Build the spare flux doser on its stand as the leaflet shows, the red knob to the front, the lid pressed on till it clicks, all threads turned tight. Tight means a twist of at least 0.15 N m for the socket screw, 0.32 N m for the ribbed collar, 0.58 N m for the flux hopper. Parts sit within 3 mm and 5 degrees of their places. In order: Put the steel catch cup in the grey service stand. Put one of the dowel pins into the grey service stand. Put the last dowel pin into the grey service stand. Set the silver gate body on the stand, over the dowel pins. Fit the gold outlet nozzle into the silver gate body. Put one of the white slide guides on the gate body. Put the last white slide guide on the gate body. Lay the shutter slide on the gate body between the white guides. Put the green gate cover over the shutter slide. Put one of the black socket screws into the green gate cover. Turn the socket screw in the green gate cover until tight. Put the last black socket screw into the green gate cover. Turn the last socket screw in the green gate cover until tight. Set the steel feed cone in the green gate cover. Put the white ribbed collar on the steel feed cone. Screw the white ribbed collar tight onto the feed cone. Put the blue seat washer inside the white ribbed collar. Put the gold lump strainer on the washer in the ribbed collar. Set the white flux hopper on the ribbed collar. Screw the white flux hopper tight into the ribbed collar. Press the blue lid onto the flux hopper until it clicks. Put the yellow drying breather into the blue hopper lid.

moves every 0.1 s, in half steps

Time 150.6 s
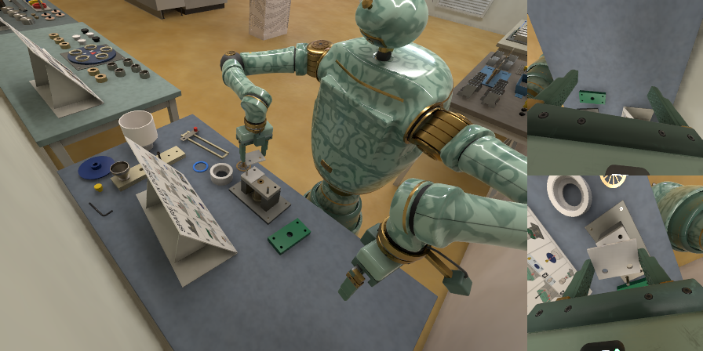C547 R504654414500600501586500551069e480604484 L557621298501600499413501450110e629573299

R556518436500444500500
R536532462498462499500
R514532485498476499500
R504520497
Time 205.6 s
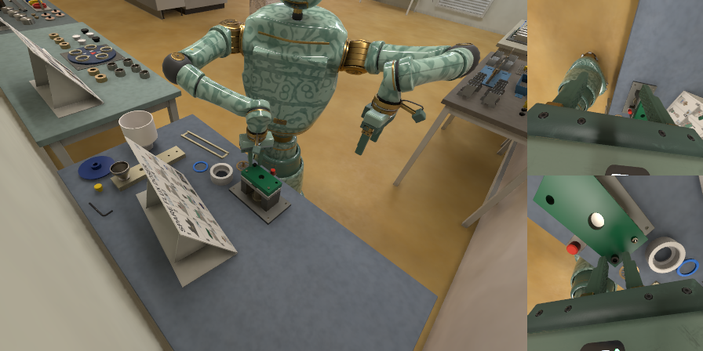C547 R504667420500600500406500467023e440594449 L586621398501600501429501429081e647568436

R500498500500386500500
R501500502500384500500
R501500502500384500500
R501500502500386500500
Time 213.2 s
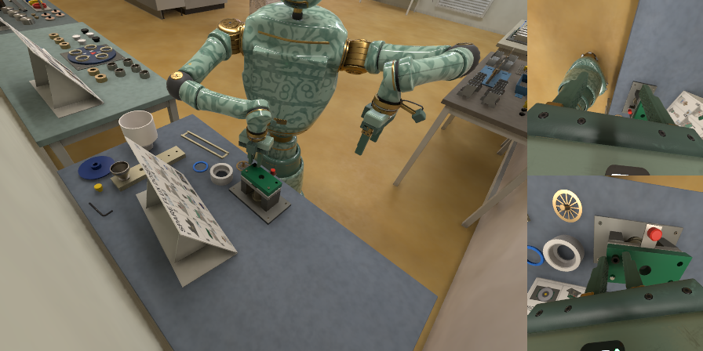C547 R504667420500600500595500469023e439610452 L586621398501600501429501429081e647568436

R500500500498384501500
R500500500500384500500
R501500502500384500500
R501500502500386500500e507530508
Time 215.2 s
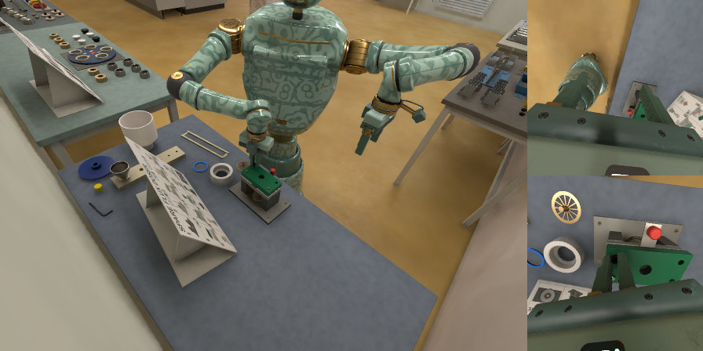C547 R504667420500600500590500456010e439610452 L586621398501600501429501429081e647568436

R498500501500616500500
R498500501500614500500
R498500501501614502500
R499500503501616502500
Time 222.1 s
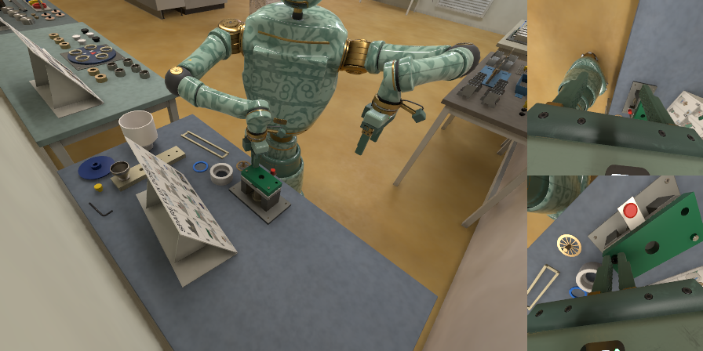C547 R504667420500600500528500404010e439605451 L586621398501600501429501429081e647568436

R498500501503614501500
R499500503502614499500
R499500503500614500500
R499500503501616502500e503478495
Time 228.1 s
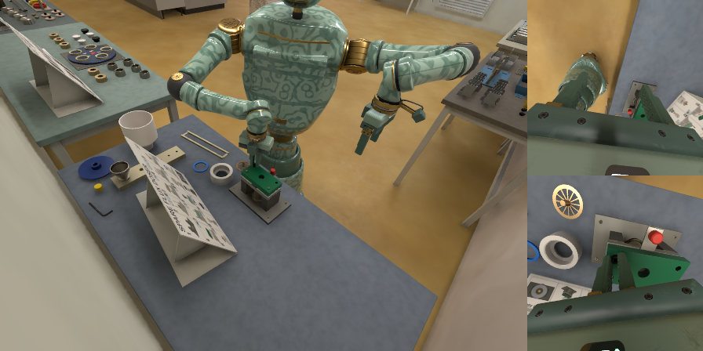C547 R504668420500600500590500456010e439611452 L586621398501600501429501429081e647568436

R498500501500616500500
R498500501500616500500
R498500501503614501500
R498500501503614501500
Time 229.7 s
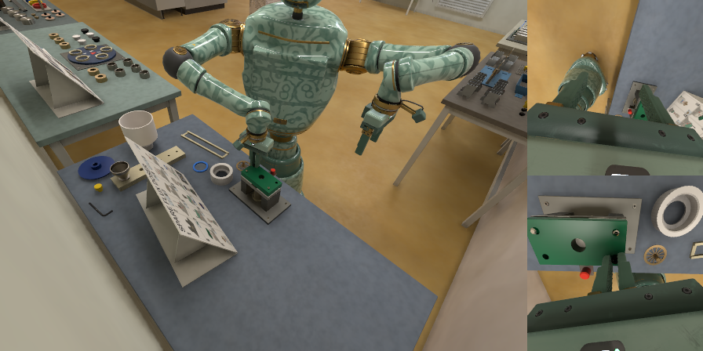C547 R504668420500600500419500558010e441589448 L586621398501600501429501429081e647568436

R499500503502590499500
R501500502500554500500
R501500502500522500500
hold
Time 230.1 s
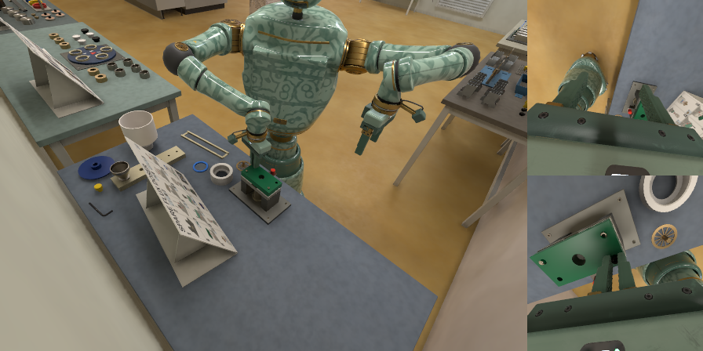C547 R504668420500600500442500582010e442586447 L586621398501600501429501429081e647568436

hold
R501500502500500500513
hold
hold
hold
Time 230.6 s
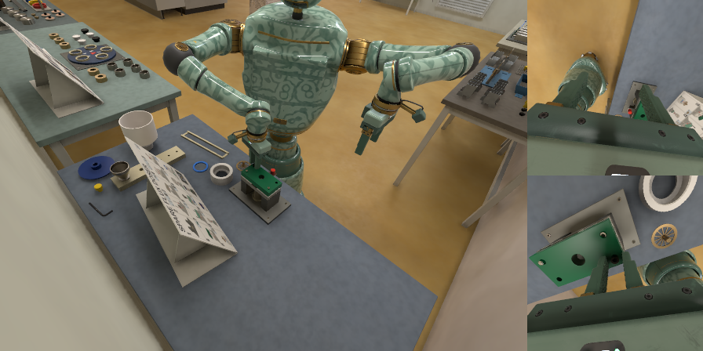C547 R504668420500600500442500582023e442586447 L586621398501600501429501429081e647568436

R500498500500494500500
R500498500500464500500
R498500501500432500500
R499500503500410500500e490530503
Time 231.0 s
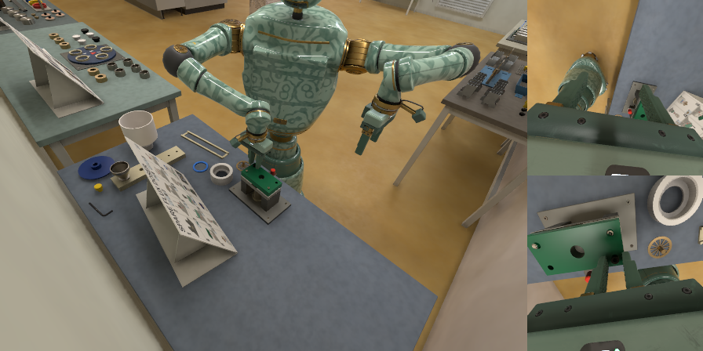C547 R504668420500600501419500559023e442588448 L586621398501600501429501429081e647568436

R501500502500400500500
R501500502500396500500
R500498500498396501500
R500500500498394501500
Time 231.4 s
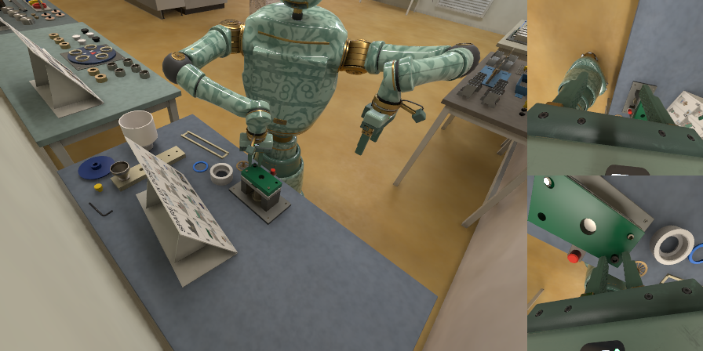C547 R504668420500600500401500488023e440593448 L586621398501600501429501429081e647568436

R500500500500396500500
R501500502500396500500
R501498502500398500500
R500498500500408500500
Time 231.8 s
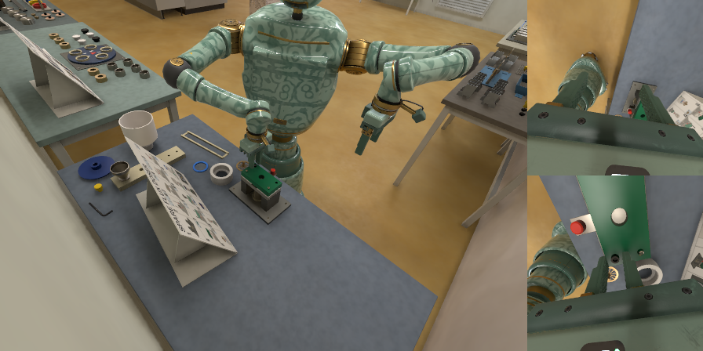C547 R504668420500600500434500425023e439598449 L586621398501600501429501429081e647568436

R500500500500422500477
R501500502500452500500
hold
hold
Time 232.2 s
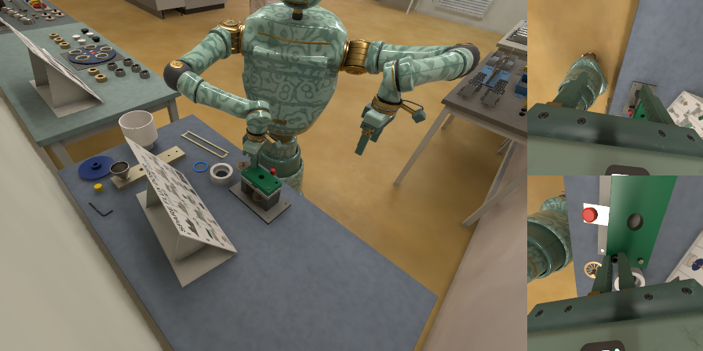C547 R504668420500600501458501409010e439600450 L586621398501600501429501429081e647568436

R501500502500506500500
R501500502500538500500
R500500500500574500500
R500500500500590500500
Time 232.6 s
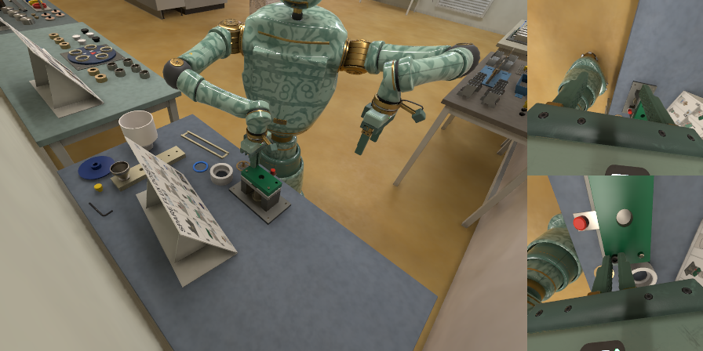C547 R504668420500600501431500428011e439599449 L586621398501600501429501429081e647568436

R500500500500586500500e503484497
R499500503500556500500
hold
hold
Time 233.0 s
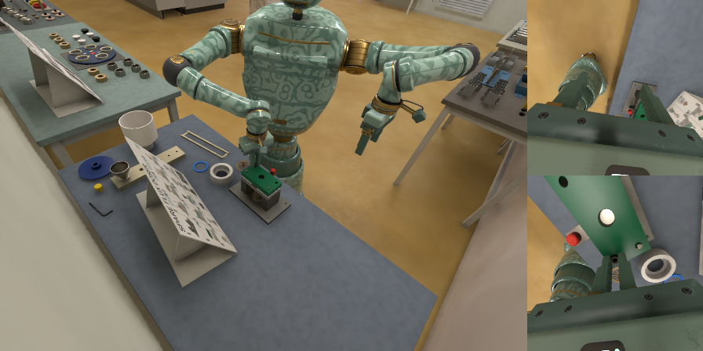C547 R504668420500600500412500453011e439596449 L586621398501600501429501429081e647568436

hold
R498500501500500500512
hold
hold
hold
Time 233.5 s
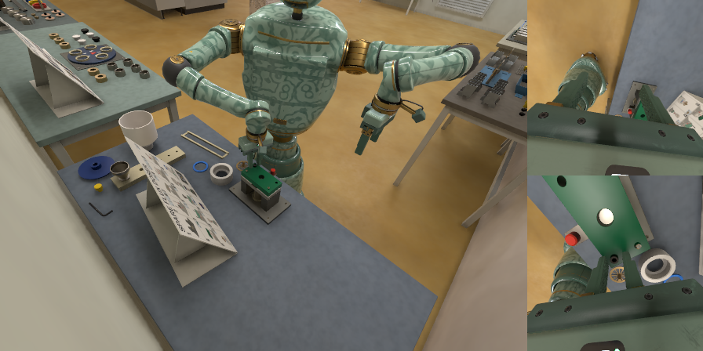C547 R504668420500600500411500453023e439596449 L586621398501600501429501429081e647568436

R501486502
R499464503
R481452512
R452460528500496500500
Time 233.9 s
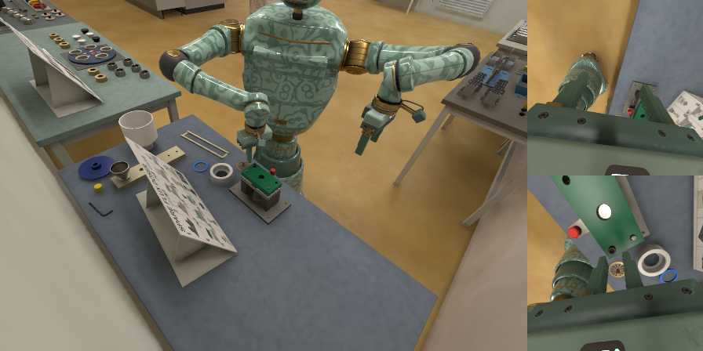C547 R501661422500600500412500453023e437592450 L586621398501600501429501429081e647568436

R424476544500494500500
R404492554503492501500
R391502560503492501506
R389510561501490502500
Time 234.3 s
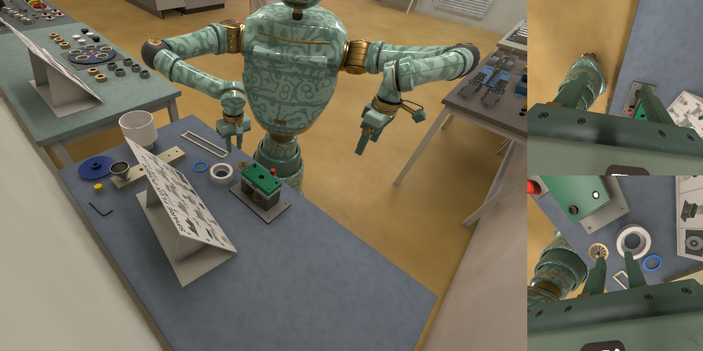C547 R484659431500600500414500449029e421590463 L586621398500600501429501429081e647568436

R388514557500490500500
R383516555503488501500
R381516547503488501500
R380516537501488502500
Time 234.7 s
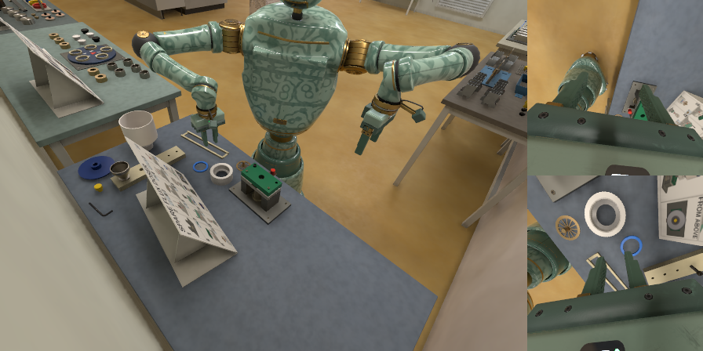C547 R461662442500600500418501442029e405593485 L586621398500600501429501429081e647568436

R376516526501488502500
R373516516501488502500
R372516506501488502500
R374516499501488502500
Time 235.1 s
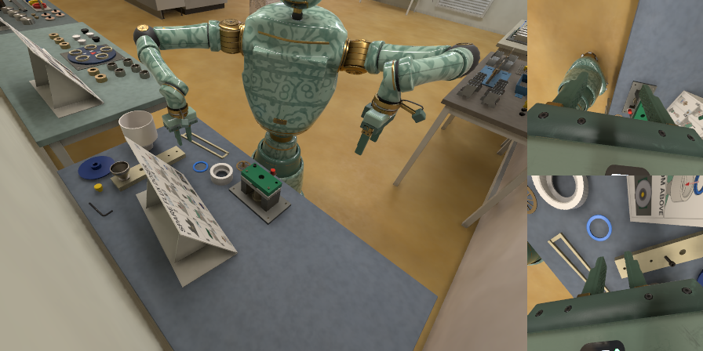C547 R432666445500600501424501435029e399594506 L586621398501600501429501429081e647568436

R374518493501490502500
R377520489500490500500
R382528488498492501500
R391540489499492503500
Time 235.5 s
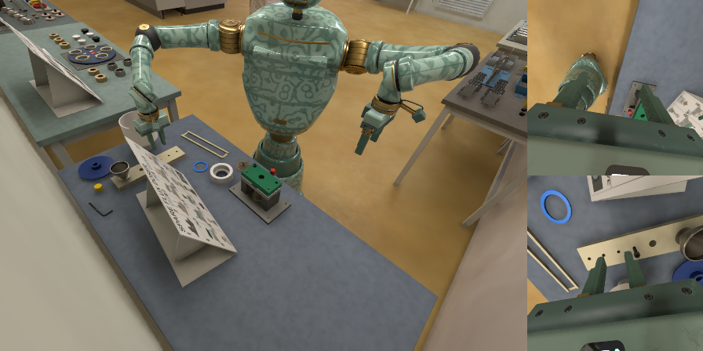C547 R408671443501600501429501430029e399595512 L586621398501600501429501429081e647568436

R413546492499494503500
R450542495
R478530497499498503500
hold
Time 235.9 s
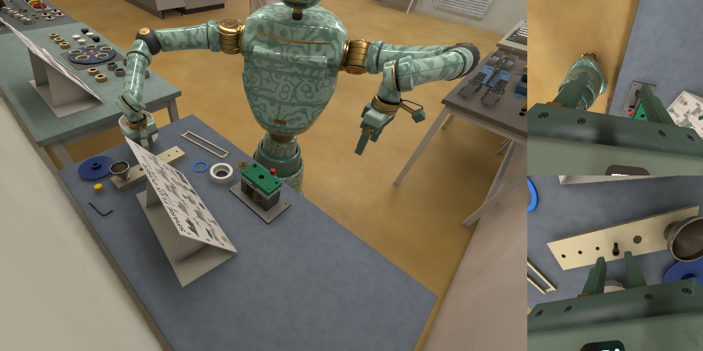C547 R398679442500600501431501428029e399598509 L586621398501600501429501429081e647568436

hold
hold
R500520500
R500538500
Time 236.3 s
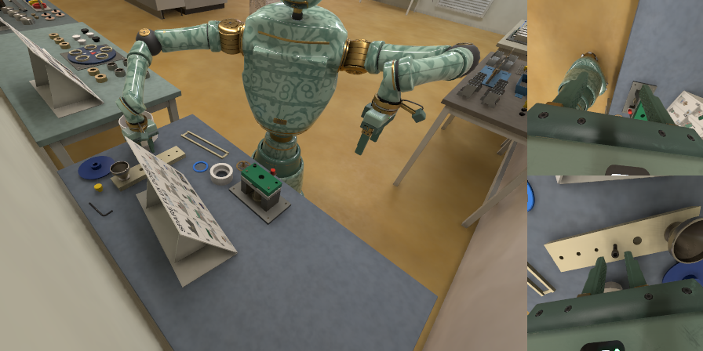C547 R398682442500600501431501428029e399598509 L586621398501600501429501429081e647568436

R503540501
R502528499
R500514500
hold
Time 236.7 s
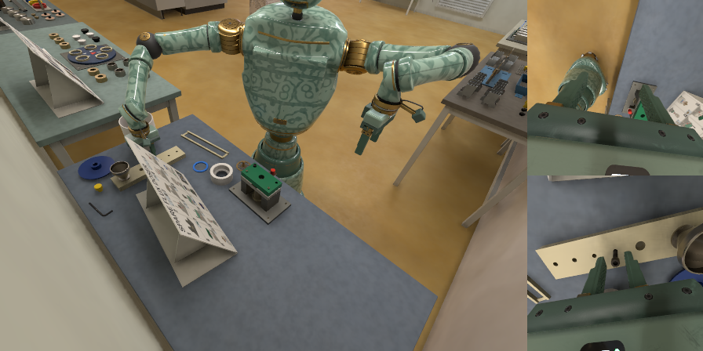C547 R398687442500600501431500428029e400601507 L586621398501600501429501429081e647568436

R501500502
R501500502500500500470
hold
hold
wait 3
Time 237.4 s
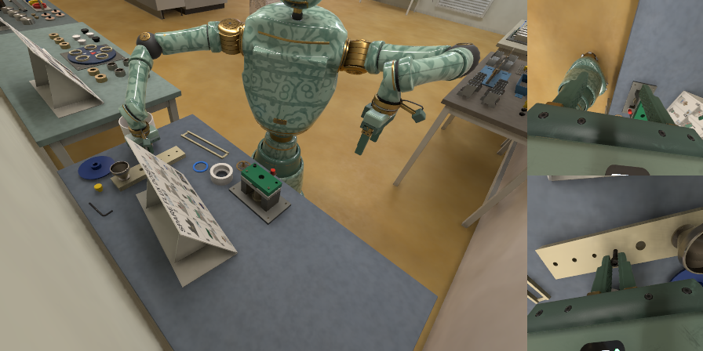C547 R398687442500600501431501428012e400601507 L586621398501600501429501429081e647568436

R500470500500498500500
R502440499500492500500
R510408497500474500500
R523392493502454499500
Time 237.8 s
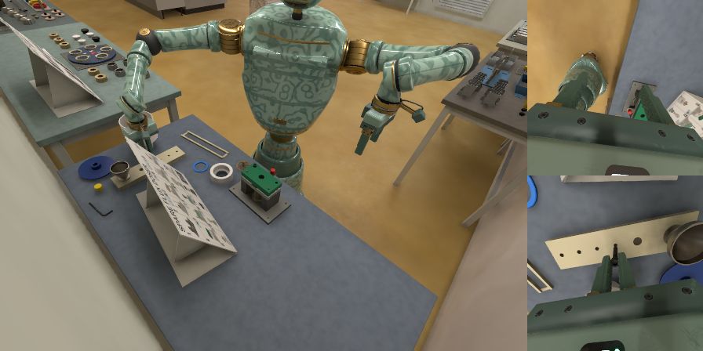C547 R399676441500600500437500423012e399598510 L586621398501600501429501429081e647568436

R546388485502440499500e498468501
R568400478502432499500e501474483
R591424470500424500500e503480465
R607446465500418500500
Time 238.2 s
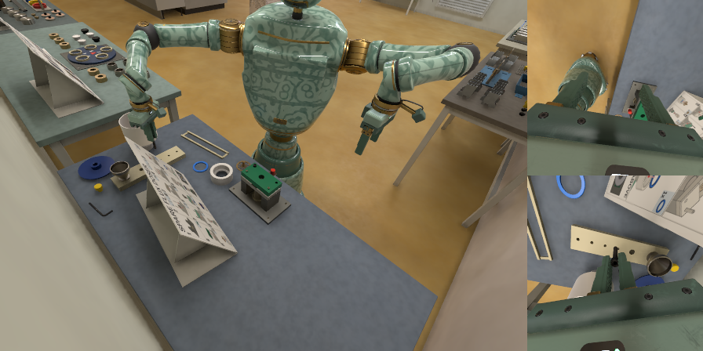C547 R409657438499600500472500404012e399592508 L586621398501600501429501429081e647568436

R614466463502416499500
R618480462502414499500
R622492461499410498500
R624496460499406498500
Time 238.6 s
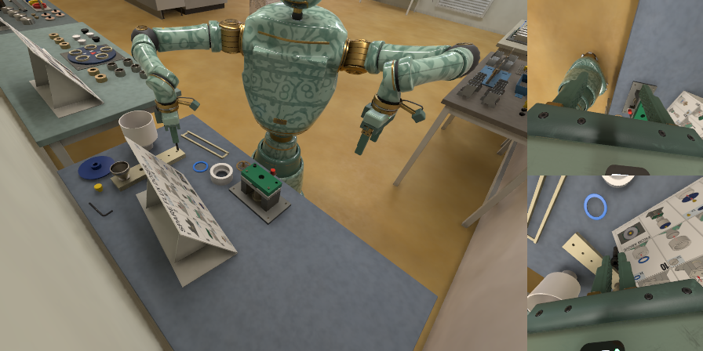C547 R436651429499600501541501409012e402592493 L586621398501600501429501429081e647568436

R620496463499406498500
R620494463499406498500
R620496463499408498500
R620496461499408498500
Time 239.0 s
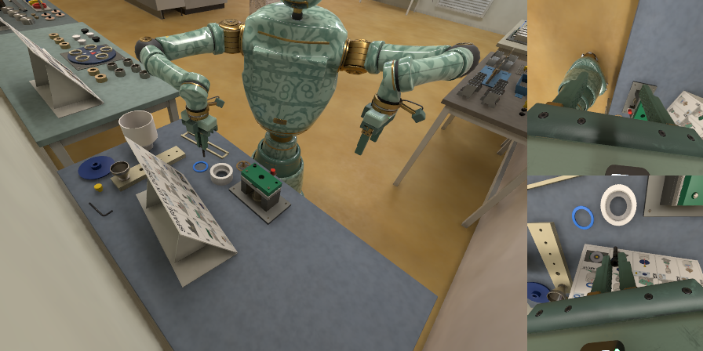C547 R461650421500600501589501455012e412594474 L586621398501600501429501429081e647568436

R620496461497408499500
R620496461497410499500
R620496461498414501500
R620496461498416501500
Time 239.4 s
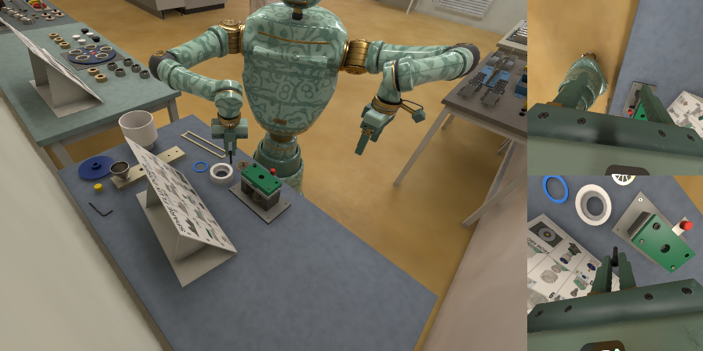C547 R486650413499600501598500518012e429598456 L586621398501600501429501429081e647568436

R620498461499420498500
R622500461499424498500
R620502461497432499500
R610508464497442499500
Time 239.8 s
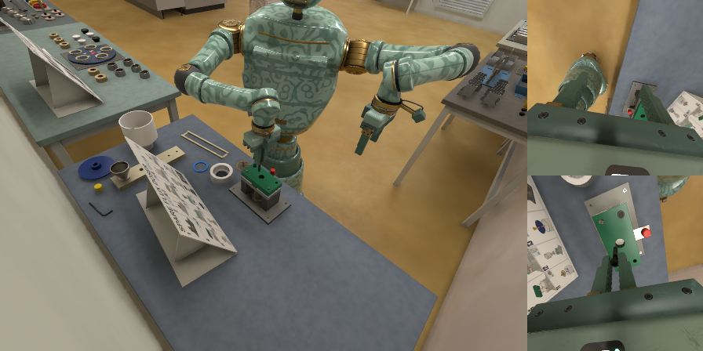C547 R511650405499600501574500567012e451602444 L586621398501600501429501429081e647568436

R584516473497456499500
R555520480497472499500
R524514490497488499500
hold
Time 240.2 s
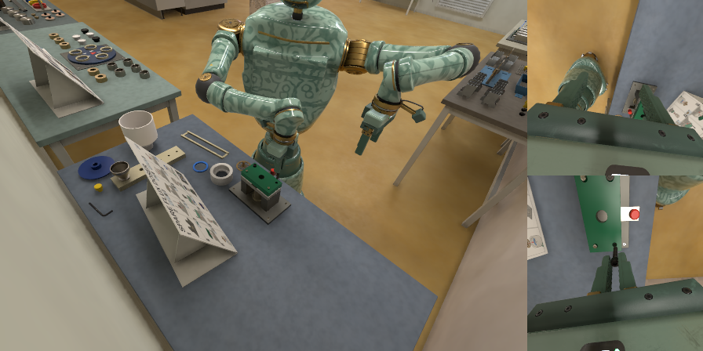C547 R524653401499600501556500583012e465605442 L586621398501600501429501429081e647568436

hold
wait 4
R498500501
hold
hold
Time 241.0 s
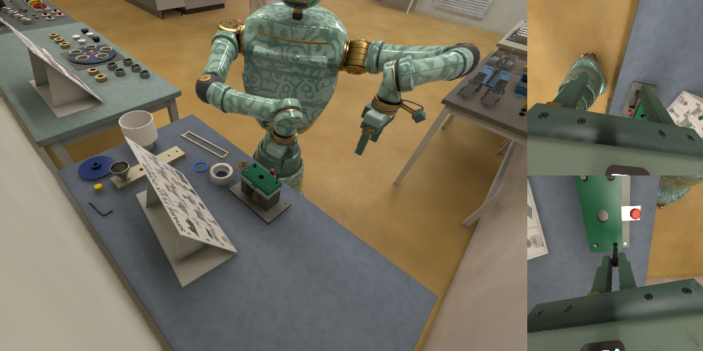C547 R524653400500600500557500582012e465606442 L586621398501600501429501429081e647568436

hold
R501512502
R501526502
R501528502
R500520500
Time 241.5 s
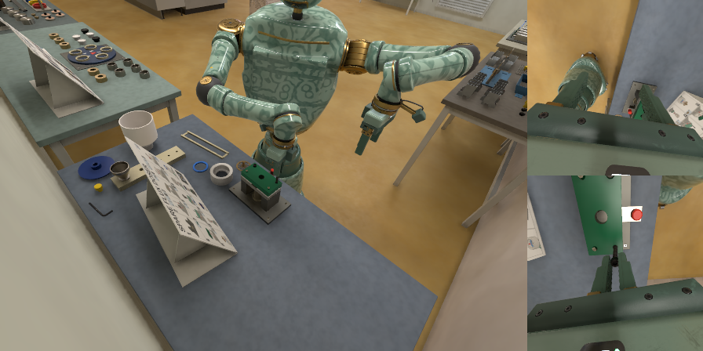C547 R524657401500600500557500582012e465608442 L586621398501600501429501429081e647568436

R500510500
hold
hold
hold
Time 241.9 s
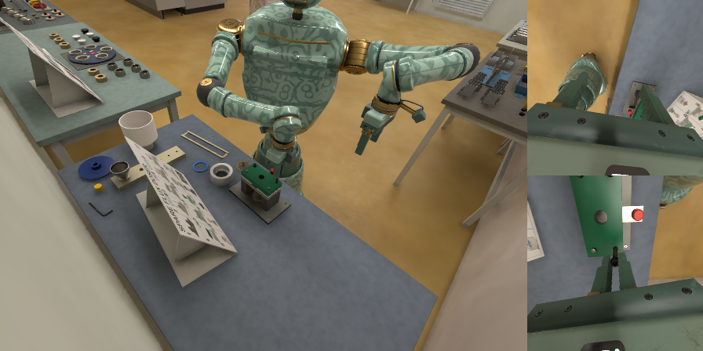C547 R524659400500600500557500582012e465609443 L586621398501600501429501429081e647568436

R499516503
R501532502
R501540502
R501534502
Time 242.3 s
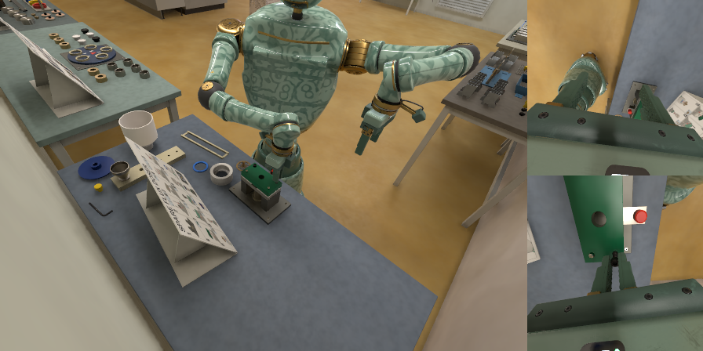C547 R524664401500600500557500582012e466613443 L586621398501600501429501429081e647568436

R501528502
R500518500
R500510500
hold
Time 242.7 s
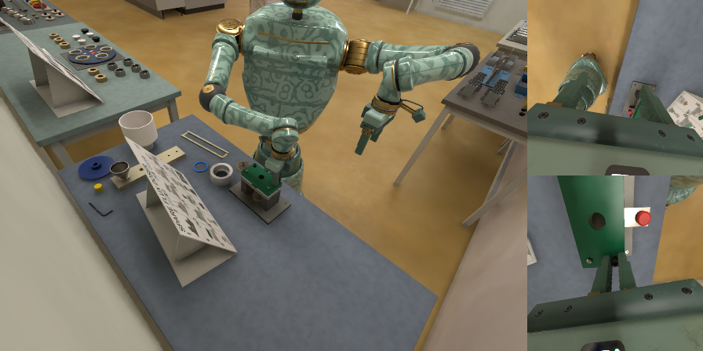C547 R524668401500600500557500582012e466615444 L586621398501600501429501429081e647568436

R501502502
hold
R501502502500506500500
R501502502500538500500
R501502502500576500500
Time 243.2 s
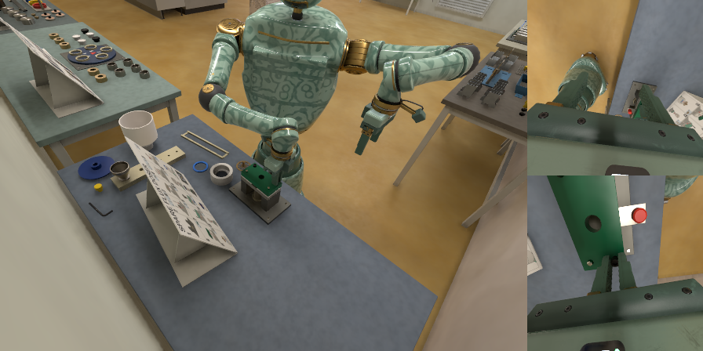C547 R524668401500600500570500571012e466615444 L586621398501600501429501429081e647568436

R501502502500602500500
R501502502500612500500
R501502502500616500500
R501502502500616500500
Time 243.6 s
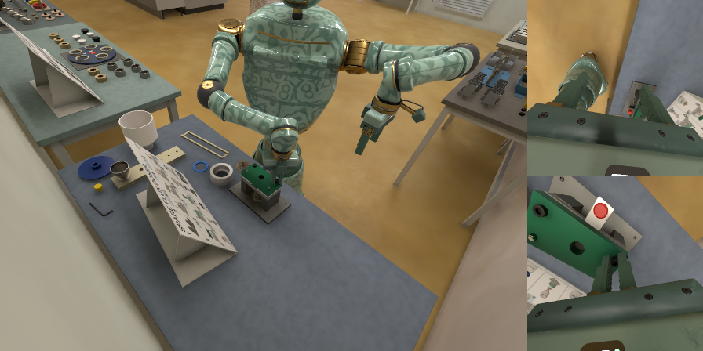C547 R524668401500600500600500500012e465612443 L586621398501600501429501429081e647568436

R501502502500616500500
R501502502500618500500
R501502502500618500500
R501502502500616500500e500474494
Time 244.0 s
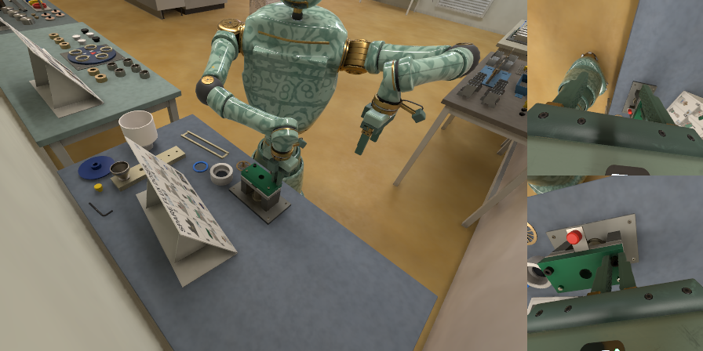C547 R524669401500600500567500426012e465608442 L586621398501600501429501429081e647568436

R501502502500616500500
R501502502502616499500
R501502502502616499500
R501502502500616500500
